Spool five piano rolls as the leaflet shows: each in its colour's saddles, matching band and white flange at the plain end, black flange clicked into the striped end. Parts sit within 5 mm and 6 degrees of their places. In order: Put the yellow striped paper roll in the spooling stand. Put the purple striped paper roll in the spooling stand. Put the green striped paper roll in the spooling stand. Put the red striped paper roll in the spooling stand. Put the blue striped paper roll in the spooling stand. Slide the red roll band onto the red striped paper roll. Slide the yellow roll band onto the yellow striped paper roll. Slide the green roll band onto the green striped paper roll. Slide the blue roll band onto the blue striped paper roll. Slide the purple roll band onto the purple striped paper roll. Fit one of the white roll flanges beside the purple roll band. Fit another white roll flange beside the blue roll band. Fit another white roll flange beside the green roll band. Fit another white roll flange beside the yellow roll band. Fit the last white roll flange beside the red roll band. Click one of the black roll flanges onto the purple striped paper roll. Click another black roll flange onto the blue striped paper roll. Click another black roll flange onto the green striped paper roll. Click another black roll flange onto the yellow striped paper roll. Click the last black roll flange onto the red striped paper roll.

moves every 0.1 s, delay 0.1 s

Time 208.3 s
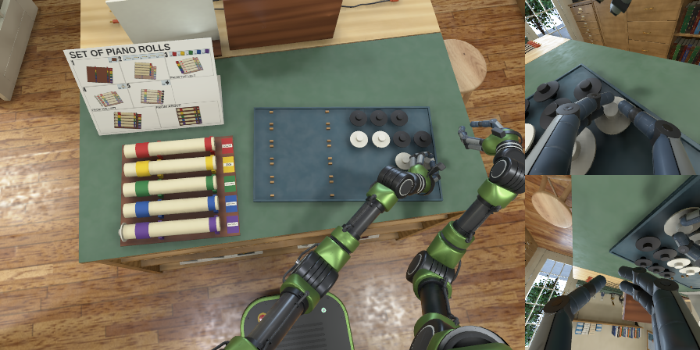C573 R654761369473570567420522444018t500482645i512517647m488517647e620780265 L632786353549551571568528433009t500515644i512495645m488482647e534757261

L499489499t500490496
L499475499t500493497i500502499
L496454500498500499500t500497499i500498501m500509497
L488441502495498498500t500499500i500496502m500508497
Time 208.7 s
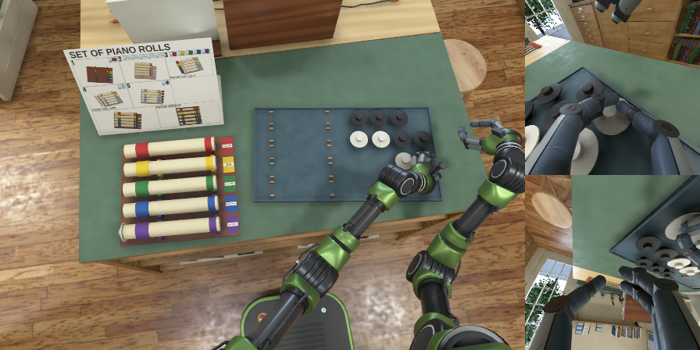C573 R654761369473570566420522444018t500482645i512517647m488517647e620780265 L632782353549551571568528432005t500513644i512500643m488482647e534757261

L467443508486494496500
L444455512476491494500
L426470514469488492500t500496499m500507498
L416481513467488492500t500494498i500501500m500507498
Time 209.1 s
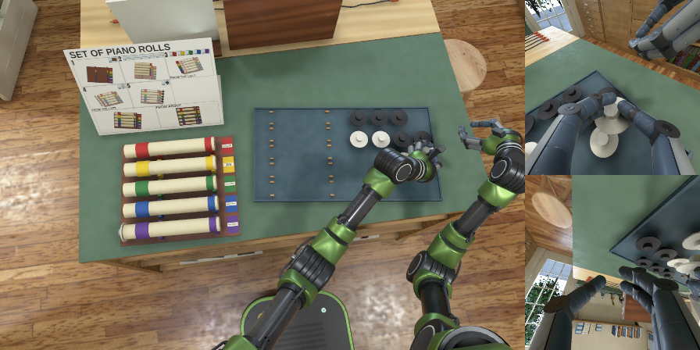C573 R654760369473570567420522444018t500482645i512517647m488517647e620780265 L622766355547560565574514434009t500516645i512497645m488483647e532755265

L412488509467488493500t500493497i500502499m500508497
R497499499 L410492506469488494500t500492497i500503499m500510497
R488500499499498500500 L410496503471488494500t500491496i500503498m500511496
R474501500499495500500 L410499501472489495500t500491496i500503498m500512495
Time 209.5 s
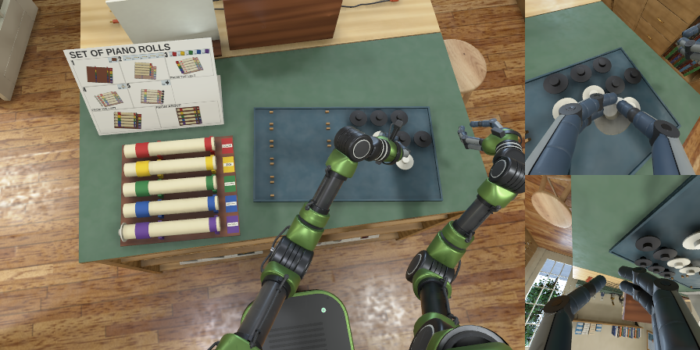C573 R653761369473570566420522444018t500482645i512517647m488517647e620780265 L591763358545577545583483446006t500514644i512499644m488482647e516759272

R454503502498491499500 L409500500474489495500m500513496
R436504503498487499500 L409501499475488496500
R421505503498484500500 L409502498477488496500t500492497i500501500
R414504502498482500500 L409501498478487496500
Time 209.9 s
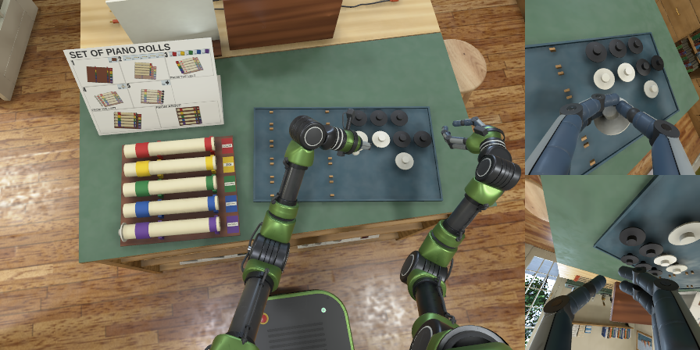C573 R636762370466571561427521434018t500482645i512517647m488517647e614782265 L562763358545585528587466464005t500513643i512501642m488482647e502762275

R411504501498482500500 L409501497480487496500
R410503500498482500500 L410500497482486496500
R410503498499482500500 L410500496483485496500m500515495
R409502496499482500500 L410500496484485497500
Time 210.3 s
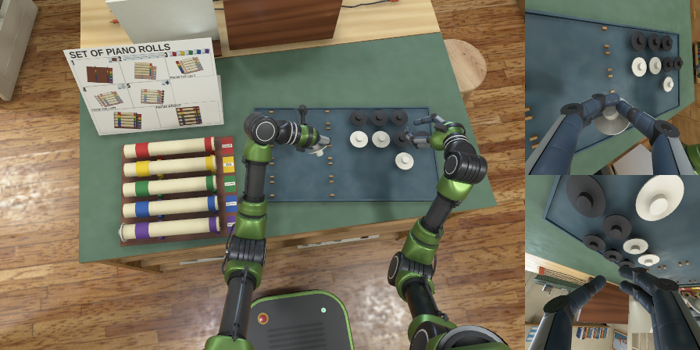C573 R611764371456573553440520423018t500482645i512517647m488517647e607784265 L537763358545587518589457483005t500513643i512501643m488482647e491764276

R409502493499482500500 L410500494485484497500t500496499i500498501m500512496
R409502491499482500500 L410498494487484497500t500497500i500497502m500510497
R410503487499482501500 L411498492488483496500t500499500i500495502m500509497
R411503484500482501500 L411498491489483496500
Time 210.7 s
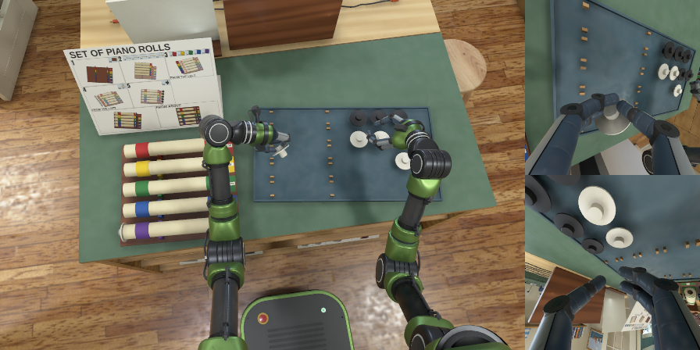C573 R582765369447573542456519412018t500482645i512517647m488517647e598785265 L509763356546588512588453506007t500515645i512499644m488482647e477766274

R412503481500482500500 L411498489490482496500t500497499m500508497
R413503478500482500500 L411498487490482497500m500507498
R413504475500482500500 L412499485491482497500
R414504472500482500500 L413499483491482497500
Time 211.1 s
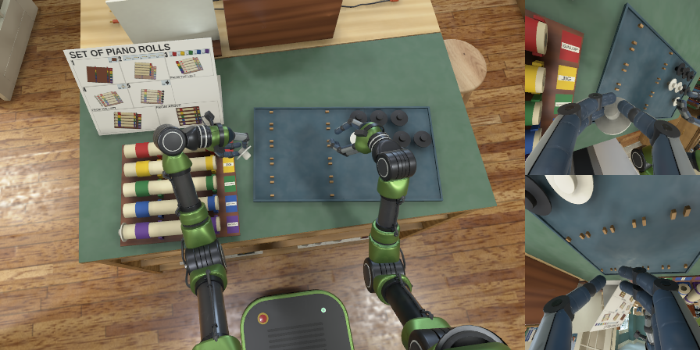C573 R554766363440574531474519405018t500482645i512517647m488517647e589786264 L481763353548587511582451528009t500516645i512496645m488483647e463766271

R415505469500482500500 L414499480492481497500
R417505466500482500500 L414500477493481497500
R418505462500481500500 L415501473493481496500
R420505460500482500500 L416501470494481496500
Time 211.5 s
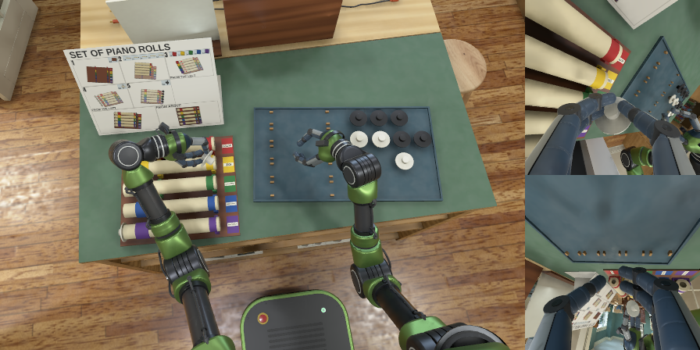C573 R526768353435574519493519402018t500482645i512517647m488517647e581786262 L453763347549586513573451549009t500516645i512496645m488483647e451766266

R421505458500482500500 L418502467494481496500
R422506456500482500500 L419503464495481496500
R423506454501482500500 L421504460495481496500
R425506454501483500500 L423505457495481496500
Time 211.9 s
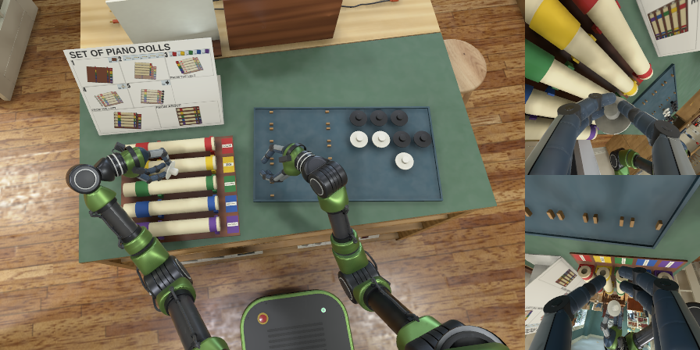C573 R501770340433574506513519403018t500482645i512517647m488517647e572786260 L426764337550585518558451565009t500516645i512496645m488483647e439766259

R431511457501485500500 L426505453495482496500
R440517462500487501500 L428506450495482496500
R458529473 L430507447496482496500
R475536484500495501500 L434508445496482496500
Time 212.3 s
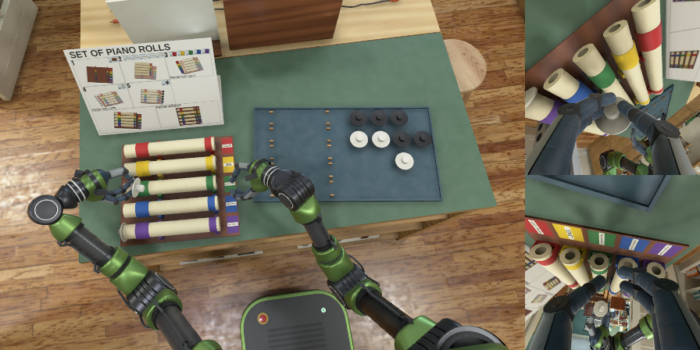C573 R479774326434575495528519406018t500482645i512517647m488517647e565785256 L402766323550583524541453578009t500516645i512496645m488483647e429766249

R486532492 L442509447497483496500
R490522496 L452509453497485496500
R490512498 L470511468t500495499i500501500
R490505498 L487513483499494499500t500496499
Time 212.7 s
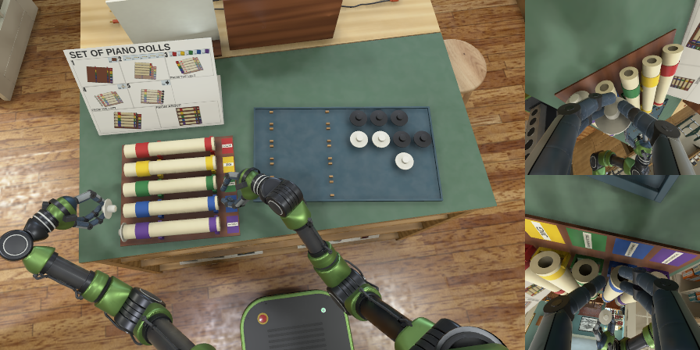C573 R473783324433574493531520407018t500482645i512517647m488517647e565787253 L384769307549582530524454586009t500516645i512496645m488483647e422766238

R493501499 L498511493
hold
R499499499
R500499499 L501499499
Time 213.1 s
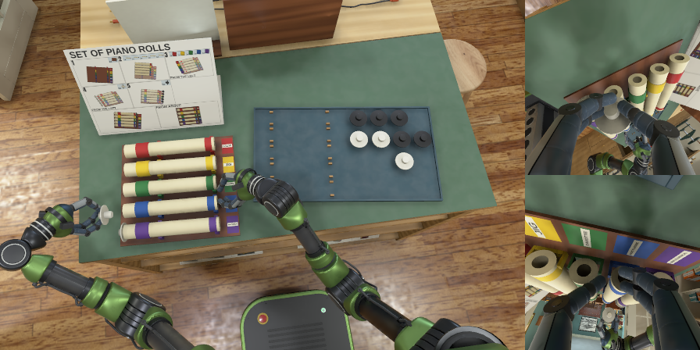C573 R471784324433574493531520407018t500482645i512517647m488517647e564786253 L382773305549581532520454587008t500515645i512497645m488483647e422768235

hold
Rm500499500
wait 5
R503500499 L503499499
hold
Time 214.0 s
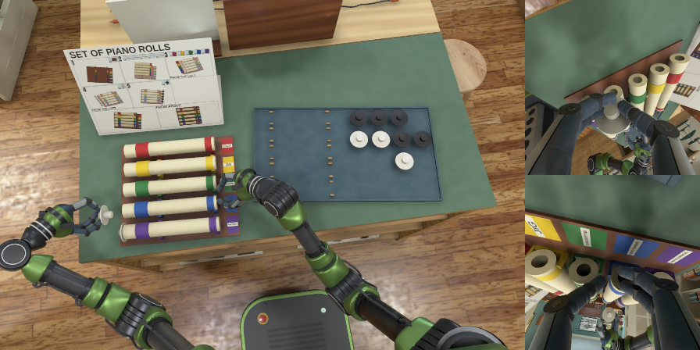C573 R470784324433574493531520407017t500482645i512517647m488516647e564786253 L382773305549581532520454587008t500515645i512497645m488483647e422768235

hold
hold
hold
R501499500 L502506503500500504500
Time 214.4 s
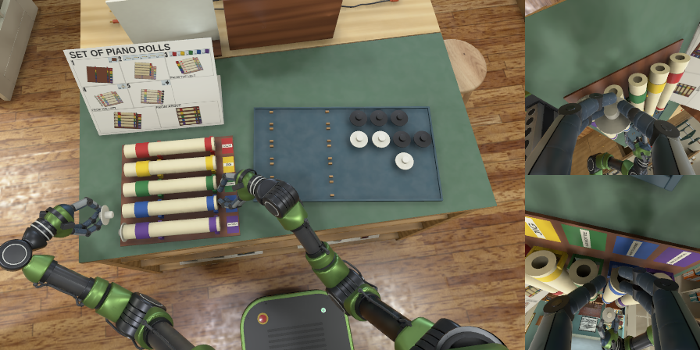C573 R471785323433574493531520407017t500482645i512517647m488516647e564786252 L382773305549582532520454587008t500515645i512497645m488483647e422768235

L502515506499500508500
L502524511499500513500
L503529513499500515500
L503527512499500514500
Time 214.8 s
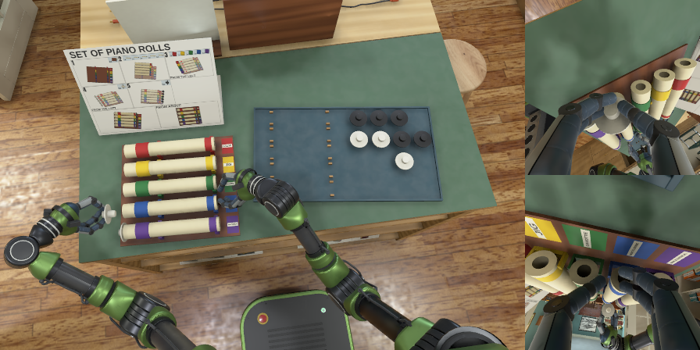C573 R471785324433574493531520407017t500482645i512517647m488516647e564786252 L382779308539587531525458587008t500515645i512497645m488483647e426771236

L504522509499500511500
L506514506499500508500
L507509503
hold
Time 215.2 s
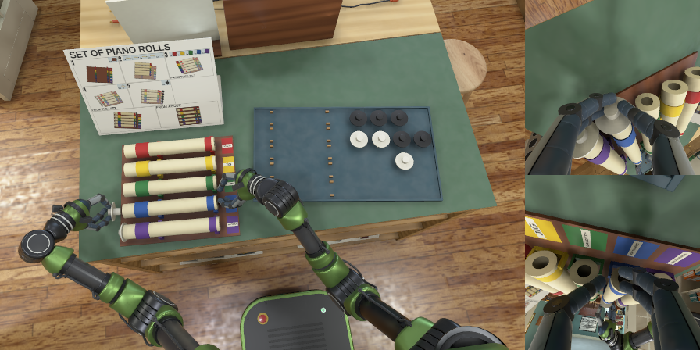C573 R471785324433574493531520407017t500482645i512517647m488516647e564786253 L383785310531590530529461588008t500515645i512497645m488483647e429773236

L504501500
hold
L502499499
hold
hold
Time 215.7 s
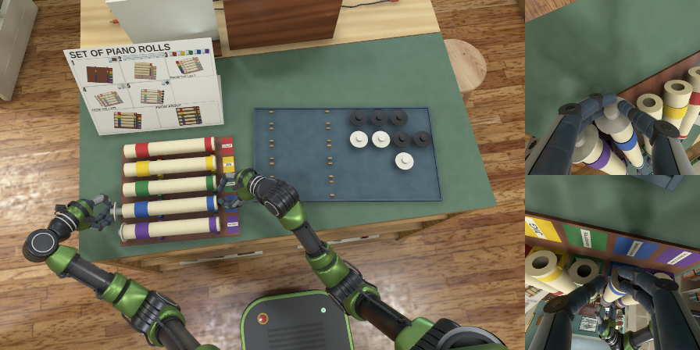C573 R471785324433574493531520407017t500482645i512517647m488516647e564786252 L384786310530591529529462588008t500515645i512497645m488483647e431774236

L502499499
L504499499
L505499499
L506499499
L506499500
L506498500500500499500
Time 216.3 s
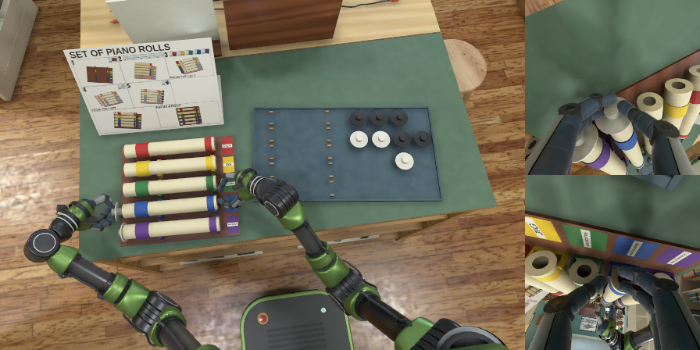C573 R471785324433574493531520407017t500482645i512517647m488516647e564786253 L385786310530591529529462588008t500515645i512497645m488483647e431775236

hold
L504499499501500497500
L503500499501500497500
L502500499501499496500
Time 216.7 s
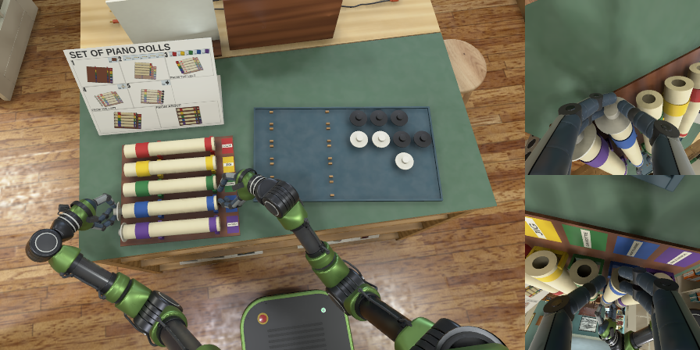C573 R471785324433574493531520407017t500482645i512517647m488516647e564786252 L386786311531590530529461588008t500515645i512497645m488483647e432775236

L502500499500500496500
L502500499500500496500
L502500500500500497500
L502500500501500497500
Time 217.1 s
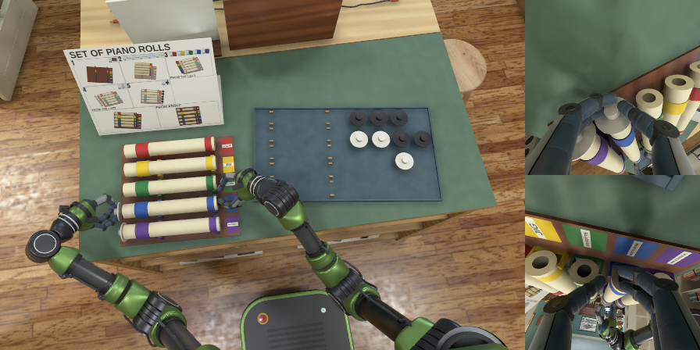C573 R471785324433574493531520407017t500482645i512517647m488516647e564786253 L387787311535589530527460587008t500515645i512497645m488483647e431775236

L503500500501500496500
L503500499501500496500
L504501499500500496500
L504501499500500496500
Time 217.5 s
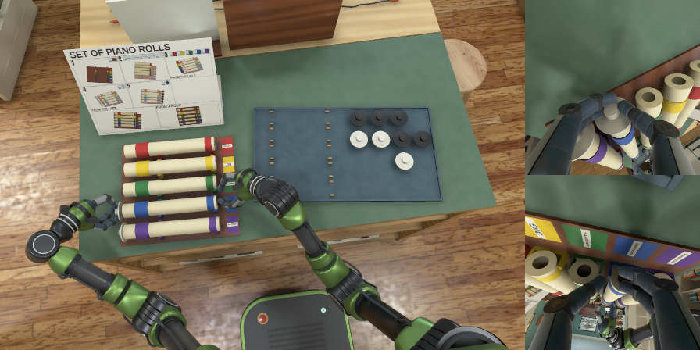C573 R471785324433574493531520407017t500482645i512517647m488516647e564786252 L387787311538587531525458587008t500515645i512497645m488483647e431775236

L504500499500500496500
L504500499501500496500
L505500500
L506500500
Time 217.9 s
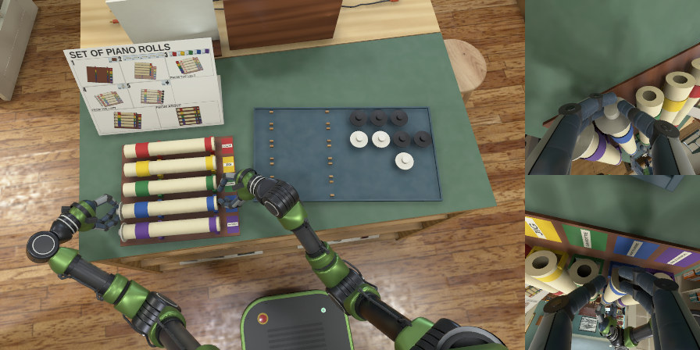C573 R471785324433574493531520407017t500482645i512517647m488516647e564786252 L388788311542585531523457587008t500515645i512497645m488483647e431775236

L506499500500500499500
L506499500
L506498500
hold
